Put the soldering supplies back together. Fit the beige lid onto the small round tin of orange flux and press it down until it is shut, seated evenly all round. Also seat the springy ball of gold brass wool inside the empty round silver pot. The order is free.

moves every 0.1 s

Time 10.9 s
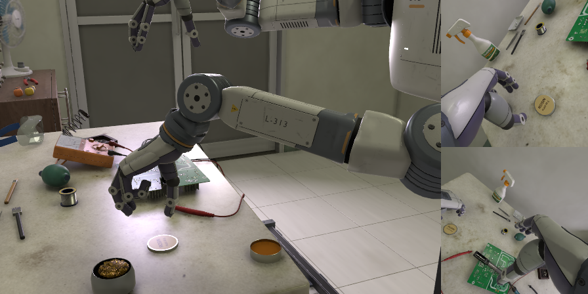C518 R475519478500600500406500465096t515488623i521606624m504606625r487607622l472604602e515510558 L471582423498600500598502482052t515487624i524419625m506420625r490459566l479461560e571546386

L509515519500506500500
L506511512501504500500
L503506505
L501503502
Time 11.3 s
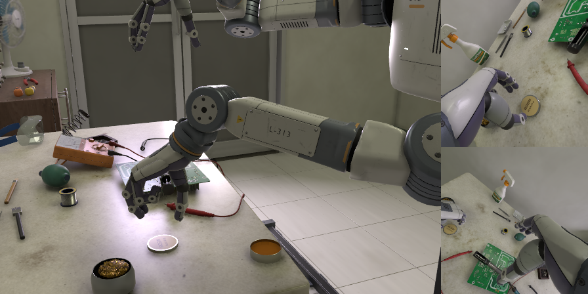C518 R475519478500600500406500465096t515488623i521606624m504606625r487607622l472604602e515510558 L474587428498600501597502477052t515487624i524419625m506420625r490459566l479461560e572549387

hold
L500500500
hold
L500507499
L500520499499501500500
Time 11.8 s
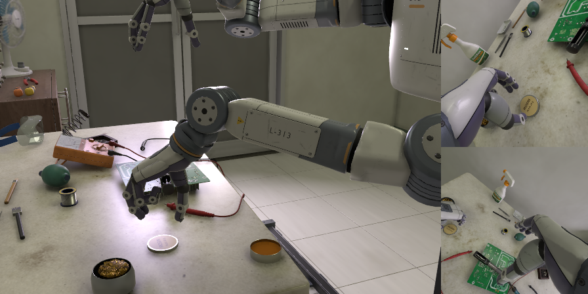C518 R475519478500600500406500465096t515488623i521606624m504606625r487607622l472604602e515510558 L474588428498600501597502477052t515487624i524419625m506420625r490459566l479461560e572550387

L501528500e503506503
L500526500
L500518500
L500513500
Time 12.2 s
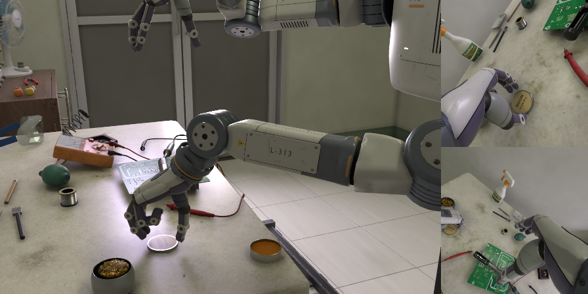C518 R475520478500600500406500465096t515488623i521606624m504606625r487607622l472604602e515510558 L474598428499600500597501476052t515487624i524419625m506420625r490459566l479461560e574552389

L500507501
hold
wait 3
Lt500495500i500505500m500505500
hold
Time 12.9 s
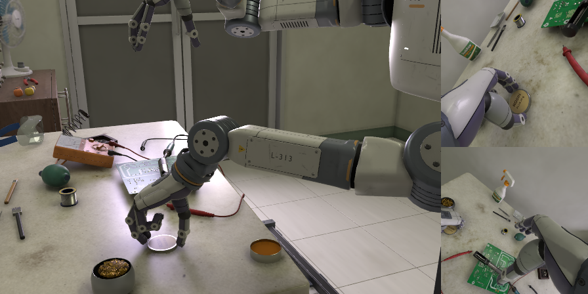C518 R475520478500600500406500465096t515488623i521606624m504606625r487607622l472604602e515510558 L474600428499600500597501476050t515486624i524420625m506421625r490459566l479461560e574553389

Lt500495500i500505500m500505500
Lt500498500i500501500m500501500
Lt500495500m500501500r500500498l500499498
Lm500501499r500500497l501500497
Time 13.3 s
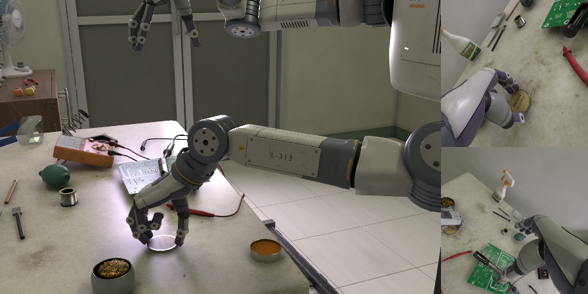C518 R475519478500600500406500465096t515488623i521606624m504606625r487607622l472604602e515510558 L474599428499600500597501476046t515484624i524423625m506423625r490459565l478461559e574553389

Lt500494499i500502500m500503499l501500497
Lm500504499r500500497l501500498
Lm500503500l500499498
L500500500r500499498
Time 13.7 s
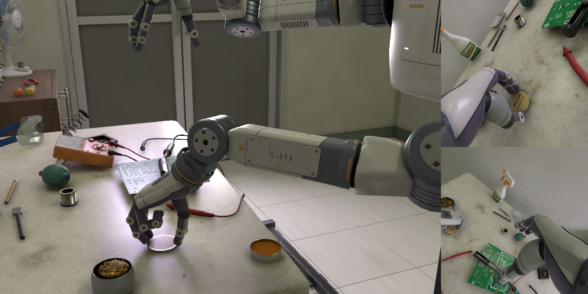C518 R475519478500600500406500465096t515488623i521606624m504606625r487607622l472604602e515510558 L474599428499600500597501476043t515481624i524424625m506423625r490459561l479460555e574553389

Lr500499498l500499499
L500500499
Ll500500499
L500500500
hold
L500499500t500497500i500503499m500503499
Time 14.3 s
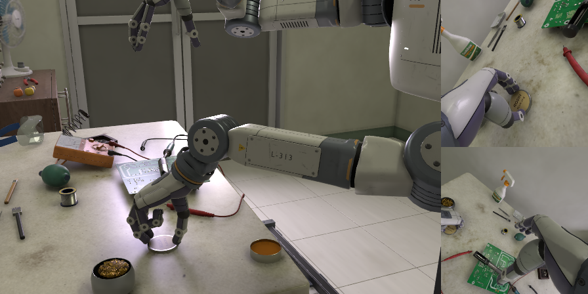C518 R475519478500600500406500465096t515488623i521606624m504606625r487607622l472604602e515510558 L474599428499600500597501476040t515479624i524425625m506424625r490459560l478460554e574553389

L500498500
L500495500i500502500
L500490500
L499485500
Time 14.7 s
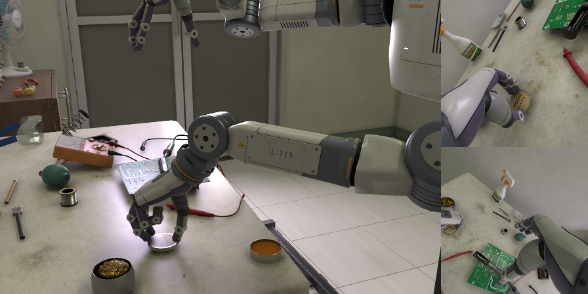C518 R475520478500600500406500465096t515488623i521606624m504606625r487607622l472604602e515510558 L474597428499600500597501476038t515479624i524427625m506425625r490459560l478460554e574552388

L501478500
L505471499
L516468496t500498500
L533472493l500500501
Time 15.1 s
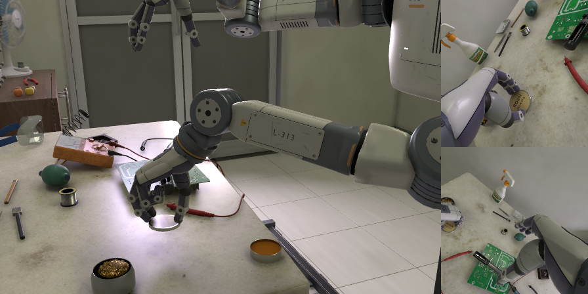C518 R475520478500600500406500465096t515488623i521606624m504606625r487607622l472604602e515510558 L477586428498600500597502476038t515479624i524427625m506425625r490459560l478460554e574550385

L548481490500500499500r500500501
L555492489e536509466
L557499489e539509467
L558501489
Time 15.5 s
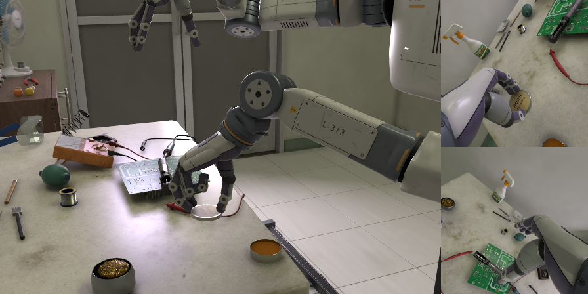C518 R475520477500600500406500465096t515488623i521606624m504606625r487607622l472604602e515510558 L497581424498600500597502476038t515479624i524428625m506425625r490459561l478460555e587553372

L554501489
L545501491t500497500
L535501493r500500499
L524501495l501500499
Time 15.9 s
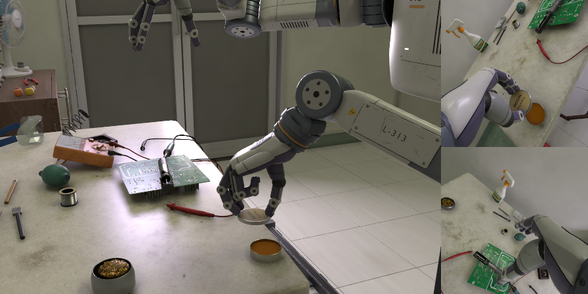C518 R475519478500600500406500465096t515488623i521606624m504606625r487607622l472604602e515510558 L516581420498600500597502476038t515479624i524428625m506425625r490459561l478460555e602555363

L515501497
Lt500498499
hold
Ll500500501
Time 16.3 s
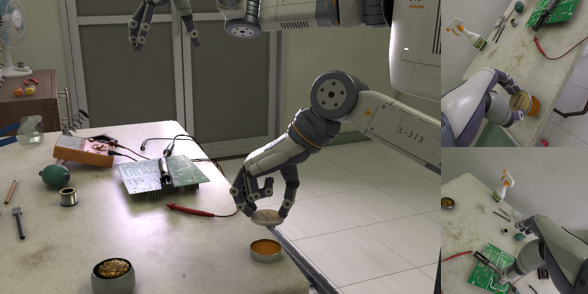C518 R475519478500600500406500465096t515488623i521606624m504606625r487607622l472604602e515510558 L520582420499600500597501476038t515479624i524428625m506425625r490459560l479460554e605555362

hold
L500502500
L499511500501500500500
L499521500502500499500
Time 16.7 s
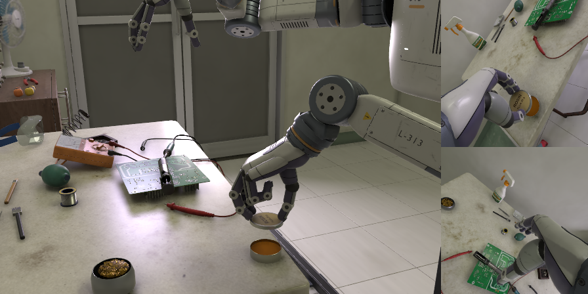C518 R475519478500600500406500465096t515488623i521606624m504606625r487607622l472604602e515510558 L519584420499600501597501476038t515479624i524428625m506425625r490459560l479460555e605556362

L499526500
L499524500501500499500
L500518500501500500500
L500513500501500500500t500497500
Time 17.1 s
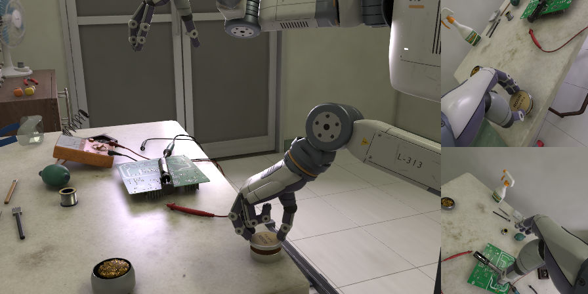C518 R475520478500600500406500465096t515488623i521606624m504606625r487607622l472604602e515510558 L519592420501600502597500476038t515479624i524428625m506425625r490459560l479460555e608558363

L500508499l500500499
L500507500
L500506500t500498500
L500506500
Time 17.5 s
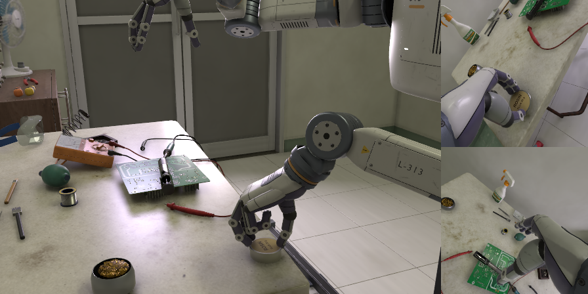C518 R475519478500600500406500465096t515488623i521606624m504606625r487607622l472604602e515510558 L519596420500600503597500476038t515479624i524428625m506425625r490459560l478460554e609559364

Ll500500501
hold
hold
L500505500
L500508500
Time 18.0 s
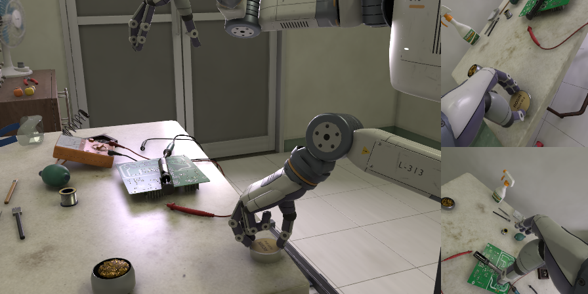C518 R475519478500600500406500465096t515488623i521606624m504606625r487607622l472604602e515510558 L519596420500600503597501476038t515480624i524428625m506425625r490459560l478460555e609560364

L500510500
L501512499
hold
hold
L501507499
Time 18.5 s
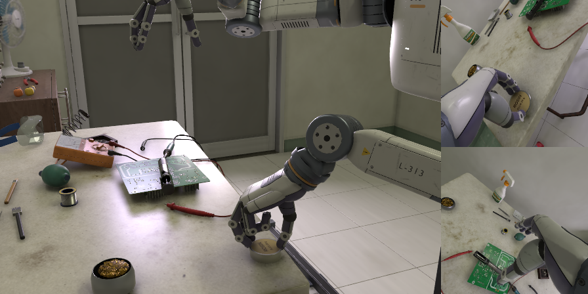C518 R475519478500600500406500465096t515488623i521606624m504606625r487607622l472604602e515510558 L519596420500600503597501476038t514480624i524429625m506426624r490459560l478460555e609560364

L501502499
L501501500
L500501500
hold
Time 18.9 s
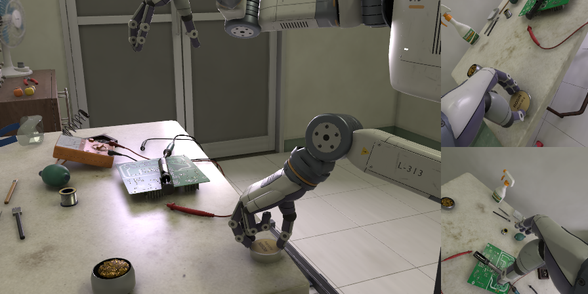C518 R475520478500600500406500465096t515488623i521606624m504606625r487607622l472604602e515510558 L519596420501600503597500476038t515480624i524428625m506425625r490459560l478460555e609560364

hold
hold
L500500500t501498500i500498500m500501500l501500500
Lt500505501i500492501m500495501r500500502l501500501
L500498500t500513500i500486500m500488500l501501504
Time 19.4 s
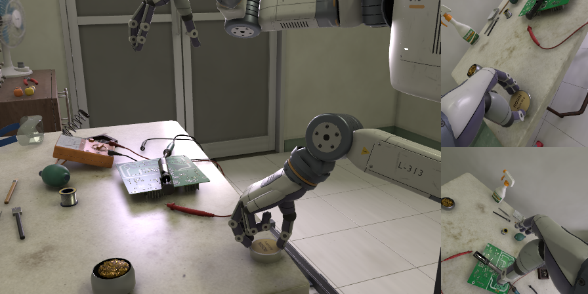C518 R475519478500600500406500465096t515488623i521606624m504606625r487607622l472604602e515510558 L519596420501600503597500476040t515480624i524425625m506424625r490459560l479460555e609560364

L500496500t500516500i500486500m500486500l500501504
L500491500t500514499r499500502
L500486499t500506500
L501478499r500500502l500500501
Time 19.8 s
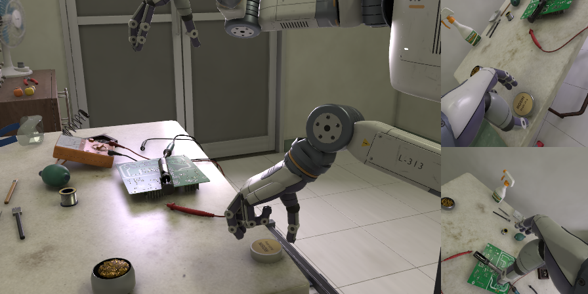C518 R475519478500600500406500465096t515488623i521606624m504606625r487607622l472604602e515510558 L519593420500600503597500476070t515496624i524411625m506411625r490459563l478461559e608559363

L502471499r500500502
L507463498
L512460497r500500502e496483488
L516464497r500501501
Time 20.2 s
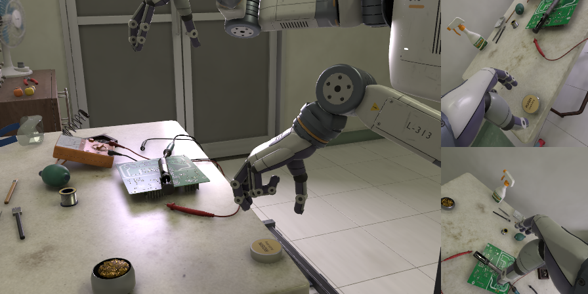C518 R475519478500600500406500465096t515488623i521606624m504606625r487607622l472604602e515510558 L523577419500600503597501476070t515496625i524411625m506411625r490459565l478461560e606554360

L516472496r500501501
L513480497
L509487497
L505493499
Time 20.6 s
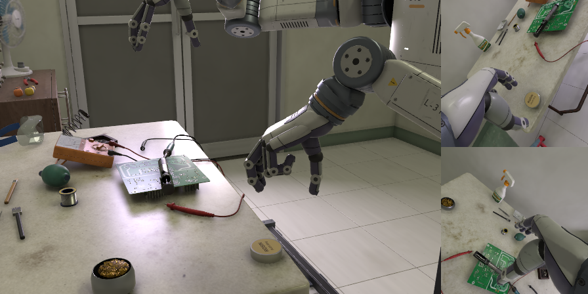C518 R475519478500600500406500465096t515488623i521606624m504606625r487607622l472604602e515510558 L528570417500600503597500476070t515496625i524411625m506411625r490460566l478461560e608550357

hold
hold
hold
hold
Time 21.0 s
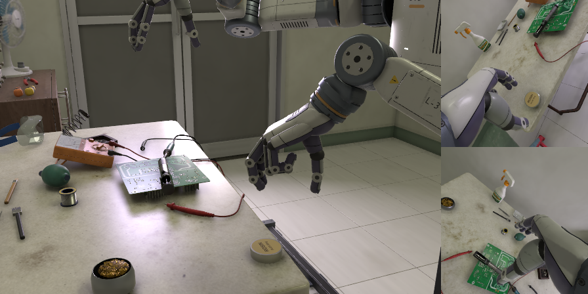C518 R475520478500600500406500465096t515488623i521606624m504606625r487607622l472604602e515510558 L528569418500600503597500476070t515496625i524411625m506411625r490460566l478461560e608550356

hold
hold
hold
hold
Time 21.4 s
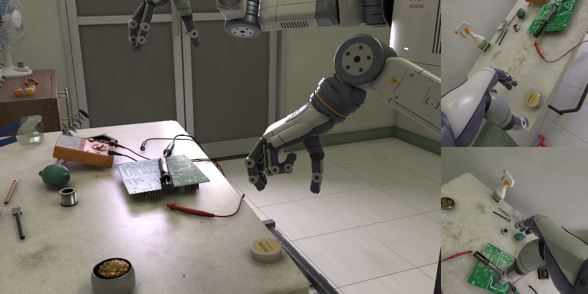C518 R475519478500600500406500465096t515488623i521606624m504606625r487607622l472604602e515510558 L528569418500600503597500476070t515496625i524411625m506411625r490460566l478461560e608550356

done
